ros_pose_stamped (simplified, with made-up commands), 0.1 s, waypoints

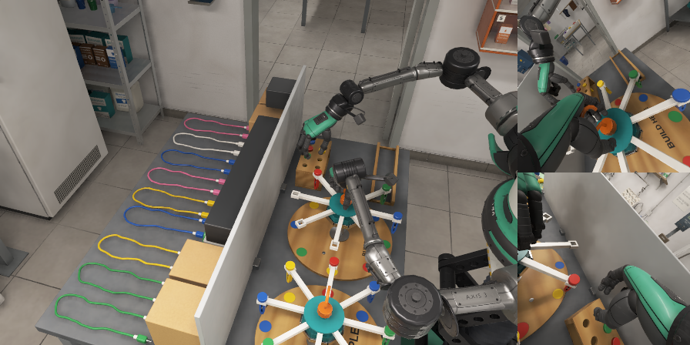R 585 -223 161, 1 3 -100, 83 55 2, 31, tips 13 23 124, 23 69 125, 6 69 125, -10 41 61, -22 39 55. L 458 -52 165, 0 1 -100, -10 100 1, 45, tips 16 -17 124, 22 -76 126, 3 -76 125, -12 -76 122, -28 -77 109. Base. Camera 451 790 1023, 22 -70 -68, -96 -29 -1
right_pose: {position: {x: 0.5846, y: -0.2227, z: 0.1611}, orientation: {x: -0.473, y: -0.881, z: -0.016, w: 0.003}}
right_gripper: {position: 0.0311}
right_thumb: {thumb_x: 0.0135, thumb_y: 0.0233, thumb_z: 0.1241}
right_index: {index_x: 0.0233, index_y: 0.0693, index_z: 0.1252}
right_middle: {middle_x: 0.0065, middle_y: 0.0695, middle_z: 0.1251}
right_ring: {ring_x: -0.0102, ring_y: 0.0415, ring_z: 0.0609}
right_little: {little_x: -0.0215, little_y: 0.0394, little_z: 0.0548}
left_pose: {position: {x: 0.4582, y: -0.0522, z: 0.1654}, orientation: {x: -0.048, y: 0.999, z: 0.003, w: 0.002}}
left_gripper: {position: 0.0445}
left_thumb: {thumb_x: 0.0156, thumb_y: -0.0168, thumb_z: 0.1244}
left_index: {index_x: 0.0219, index_y: -0.0764, index_z: 0.1256}
left_middle: {middle_x: 0.0033, middle_y: -0.0763, middle_z: 0.1250}
left_ring: {ring_x: -0.0124, ring_y: -0.0760, ring_z: 0.1218}
left_little: {little_x: -0.0279, little_y: -0.0773, little_z: 0.1094}
base: {forward: 0.0000, left: 0.0000, turn_left: 0.000}

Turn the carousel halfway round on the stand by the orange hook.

right_pose: {position: {x: 0.6056, y: -0.2779, z: 0.1282}, orientation: {x: -0.494, y: -0.870, z: -0.009, w: 0.003}}
right_gripper: {position: 0.0307}
right_thumb: {thumb_x: 0.0130, thumb_y: 0.0233, thumb_z: 0.1241}
right_index: {index_x: 0.0227, index_y: 0.0687, index_z: 0.1252}
right_middle: {middle_x: 0.0064, middle_y: 0.0683, middle_z: 0.1250}
right_ring: {ring_x: -0.0102, ring_y: 0.0404, ring_z: 0.0659}
right_little: {little_x: -0.0210, little_y: 0.0393, little_z: 0.0559}
left_pose: {position: {x: 0.4564, y: -0.0526, z: 0.1636}, orientation: {x: -0.359, y: 0.933, z: 0.002, w: -0.002}}
left_gripper: {position: 0.0443}
left_thumb: {thumb_x: 0.0151, thumb_y: -0.0166, thumb_z: 0.1244}
left_index: {index_x: 0.0219, index_y: -0.0774, index_z: 0.1250}
left_middle: {middle_x: 0.0033, middle_y: -0.0765, middle_z: 0.1250}
left_ring: {ring_x: -0.0124, ring_y: -0.0769, ring_z: 0.1217}
left_little: {little_x: -0.0281, little_y: -0.0781, little_z: 0.1093}
base: {forward: 0.0000, left: 0.0001, turn_left: 0.000}
